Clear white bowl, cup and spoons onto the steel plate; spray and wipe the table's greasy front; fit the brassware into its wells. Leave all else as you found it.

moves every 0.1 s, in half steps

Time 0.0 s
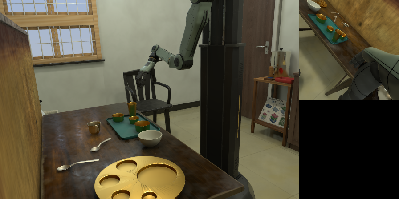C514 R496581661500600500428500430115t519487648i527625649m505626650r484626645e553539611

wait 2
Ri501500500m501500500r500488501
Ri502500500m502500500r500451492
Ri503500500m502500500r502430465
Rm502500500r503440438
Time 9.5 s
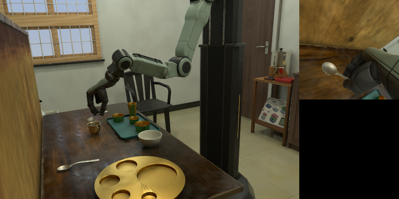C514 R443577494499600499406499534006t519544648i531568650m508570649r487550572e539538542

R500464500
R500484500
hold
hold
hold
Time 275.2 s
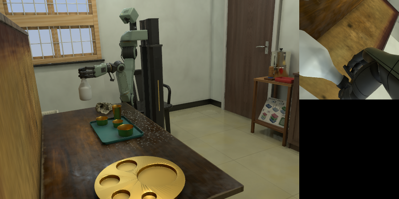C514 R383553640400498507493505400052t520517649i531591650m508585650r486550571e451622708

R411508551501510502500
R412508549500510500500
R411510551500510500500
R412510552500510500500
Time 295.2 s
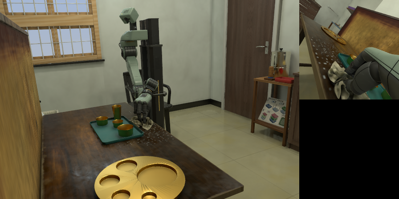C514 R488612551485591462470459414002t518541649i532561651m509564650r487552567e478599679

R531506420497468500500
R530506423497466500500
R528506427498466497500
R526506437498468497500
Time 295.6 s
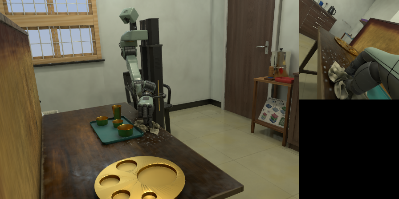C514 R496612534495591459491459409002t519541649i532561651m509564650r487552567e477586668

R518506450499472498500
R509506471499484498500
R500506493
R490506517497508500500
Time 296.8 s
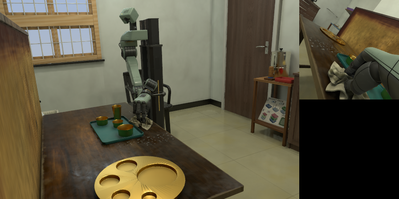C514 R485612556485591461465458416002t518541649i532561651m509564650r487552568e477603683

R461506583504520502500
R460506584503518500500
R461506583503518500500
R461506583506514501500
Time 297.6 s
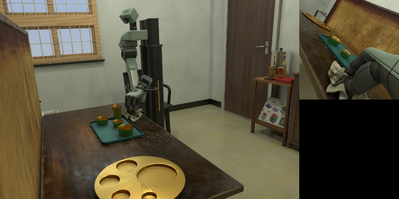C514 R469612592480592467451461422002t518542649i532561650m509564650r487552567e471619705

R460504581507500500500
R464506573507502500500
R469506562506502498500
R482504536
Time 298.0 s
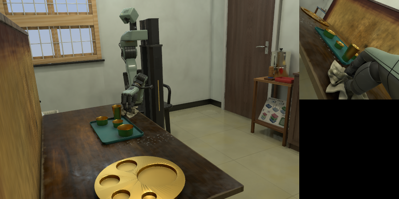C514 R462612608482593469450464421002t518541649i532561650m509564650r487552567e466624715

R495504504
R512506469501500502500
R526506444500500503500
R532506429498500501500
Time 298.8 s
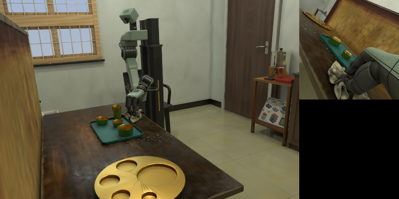C514 R472612585479592468451461422002t517541649i532561650m509564650r487552567e473616699

R535506420496492501500
R535504420496488501500
R535506420497484500500
R535506420497482500500
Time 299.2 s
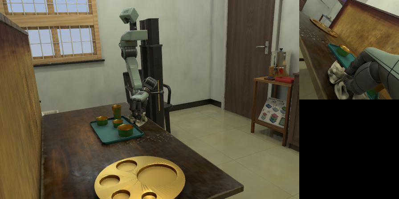C514 R481612567480591464458459419002t518542649i532561650m509564650r487552568e477608688

R535506420497480500500
R535506420499476498500
R534506421499472498500
R531506420497468500500
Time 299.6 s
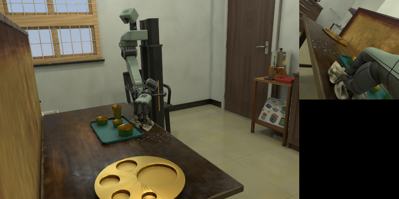C514 R489612549486591461472459413002t518541649i532561651m509564650r487552568e478597677

R531506420497466500500
R530506423499466498500
R528506430498468497500
R521506445498472497500
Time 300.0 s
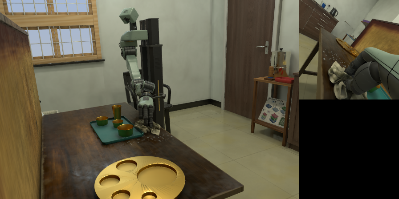C514 R497612532496591459494459409002t519541649i532561651m509564650r487552568e476584666

R515506459499476498500
R511506482
R505506506499500498500
R498506531499512498500
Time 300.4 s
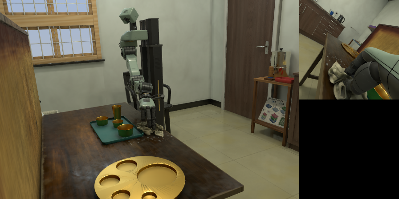C514 R499612528501591458502458409002t519541649i532561651m509564650r487552567e476578663

R491506552500522500500
R481506566500530500500
R472506573500534500500
R465506578501534502500
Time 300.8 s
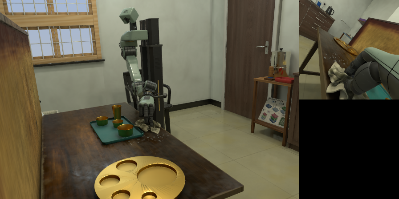C514 R495612541493591458483458411002t519541649i532561651m509564650r487552567e478593673

R465506580504532502500
R463506582504530502500
R463506582503528500500
R472506560503520500500
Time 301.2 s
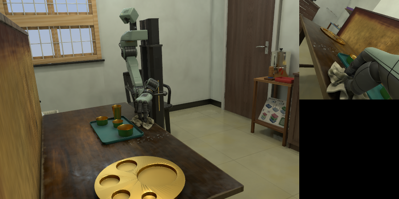C514 R487612558484591461464458417002t518542649i532561650m509564650r487552568e478604684

R486506528
hold
hold
hold
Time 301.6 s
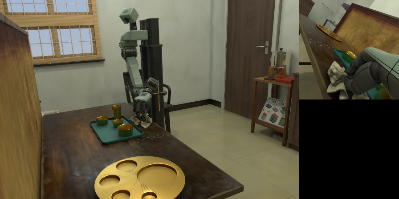C514 R486612562483591462461458418002t518542649i532561650m509564650r487552568e478605686

R496506508
R482506536501508502500
R470506567503514500500
R463504582502514499500
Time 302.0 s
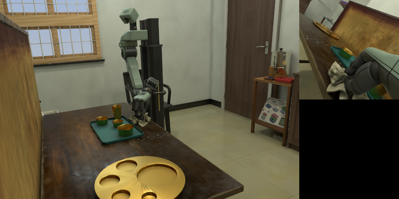C514 R483612569481591463457459420002t517542649i532561650m509564650r487552567e477609690

R461506583503514500500
R460506581504510499500
R461506583506506498500
R460504584509502498500
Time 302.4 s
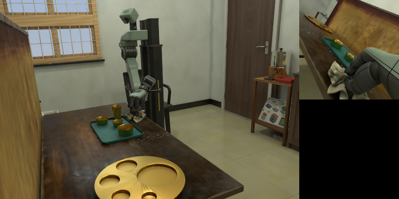C514 R475612587480592465451460423001t517542649i532560650m509564650r487552568e473617702

R459504582
R459506582506502498500
R460504581508502497500
R458498578
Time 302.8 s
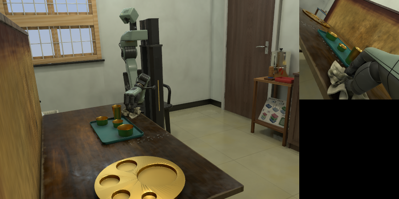C514 R466612605481593469450464421001t517542649i532560650m509564650r487552568e468623713

R453488571503500500500
R447466559498500504500
R439446545495502506500
R429442535495500504500
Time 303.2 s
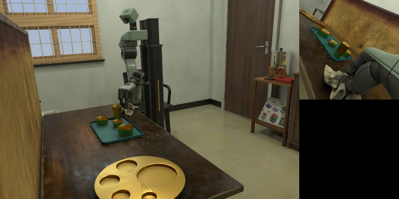C514 R455605618479592467451461422001t517542649i532560650m509564650r487552568e464626720

R418446530497500502500
R410450526500500503500
R406452524501498502500
R405456523
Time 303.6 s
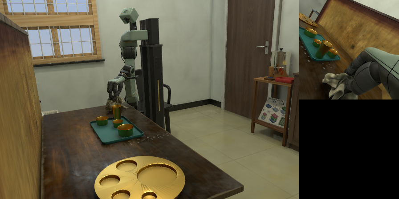C514 R435593624479591465453460422001t517542649i532560650m509564650r487552568e457625716

R407456521500498500500
R415460520
R427466519
R446474515
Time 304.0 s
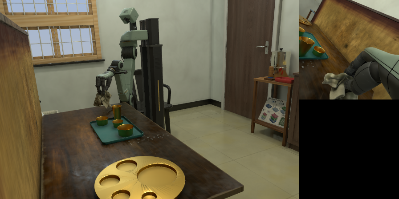C514 R417585628480592465454460421001t517542649i532560650m509564650r487552567e447622710

R464482509
R482492503
hold
hold
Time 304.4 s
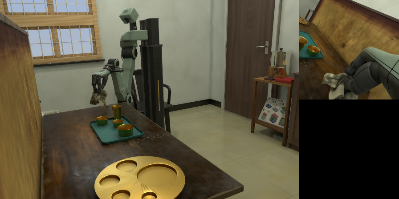C514 R412582629480592465453460421001t517542649i532560650m509564650r487552568e443621708

hold
hold
hold
hold
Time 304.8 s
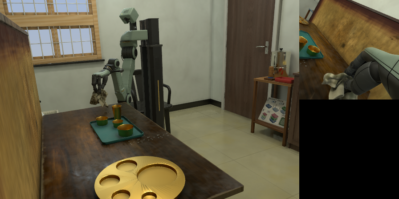C514 R412582629479591465453460421001t517542649i532560650m509564650r487552567e444621708

R502500499
hold
hold
R500500500
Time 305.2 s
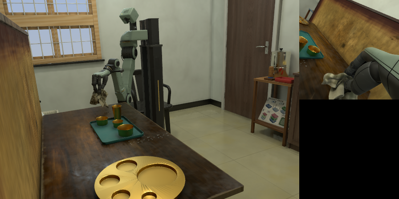C514 R412582629479591465453460421001t517542649i532560650m509564650r487552568e444621708

R500500500500498500500
hold
hold
hold
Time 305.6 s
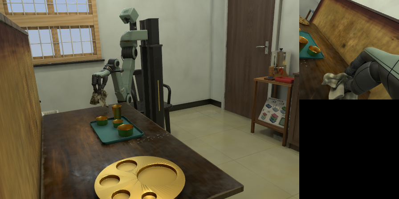C514 R412583629480591465454460421001t517542649i532560650m509564650r487552567e444621708

hold
hold
hold
R497500502500502500500
R487502509500504500500
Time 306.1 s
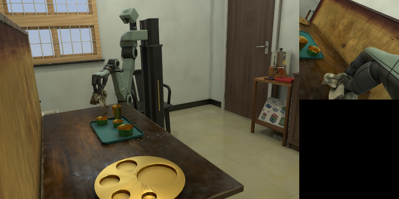C514 R412583629480591465454460421001t517542649i532560650m509564650r487552568e444621708

R476506518500508497500
R459510532499514496500
R443512544501520494500
R430514554501524494500
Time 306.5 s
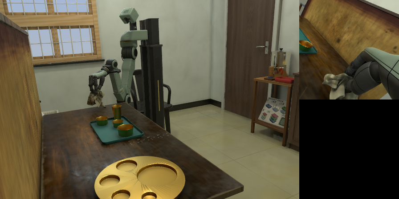C514 R403585636479592467445461426001t517542649i532560650m509564650r487552568e441622712

R424516558502526493500
R421518561502528493500
R421518561502530493500
R419518562502530493500
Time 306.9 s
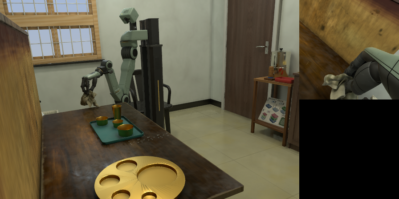C514 R385589649478594473428466439001t516542649i532560650m509564650r487552568e436623718

R419518562502528493500
R419518562502528493500
R419518562502528493500
R419518562502528493500
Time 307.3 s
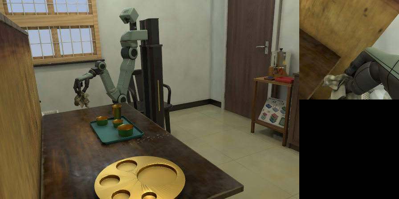C514 R367593663479595478415471456001t515542649i532559650m509564650r487552568e430623722

R419518562504530495500
R419518562504530495500
R418518560502528493500
R418518560502528493500
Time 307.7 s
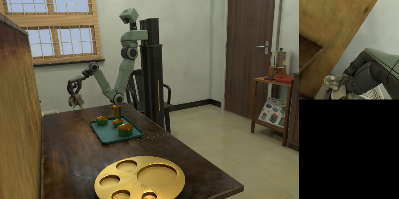C514 R349597678481597484406477475001t514542649i532559650m509564650r487552567e423622726

R419518562502528493500
R421516561501528494500
R419516559501530494500
R418516560504530495500
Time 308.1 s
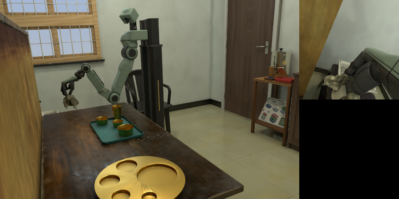C514 R331601692484598489402483496000t514542648i532558650m509565650r487552568e415620728

R418518560504528495500
R418518560502528493500
R419518562502528493500
R419516562502528496500
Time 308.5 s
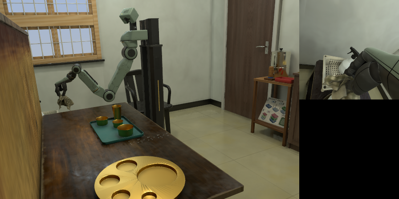C514 R313606706488599493402489516000t513542648i531558650m509565650r487552568e405615730

R418516560502528496500
R417516559502528493500
R418518560502528493500
R418518560502528496500
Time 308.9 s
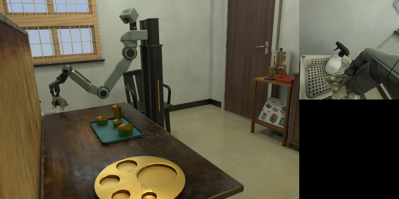C514 R295610720493600497407495537000t512542648i531557649m509565650r487552568e394608733

R418516560502528496500
R419516559502528496500
R421516558504526495500
R429520552502524496500
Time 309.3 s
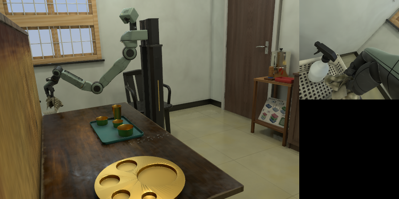C514 R277614734498600499417499555000t512543648i531557649m509565650r487552568e381596735

R439526545500522497500
R458540528502514499500
R477550512503506500500
R491558502501502502500t512538484
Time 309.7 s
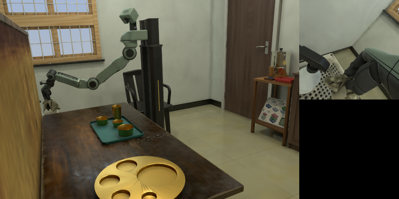C514 R268623741501600500423501564000t511543648i531557649m509565650r487552567e375589737

R497560500
R502560499
R500558497m497482490
R500560497
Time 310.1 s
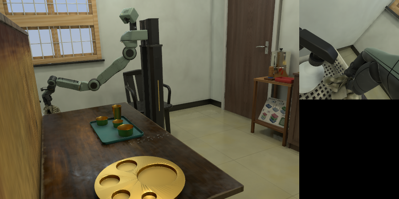C514 R267636741500600500424500564000t512543648i531557649m510565650r487552567e377592738

R500560500
R500560497m495482491
R500560497
R500560500
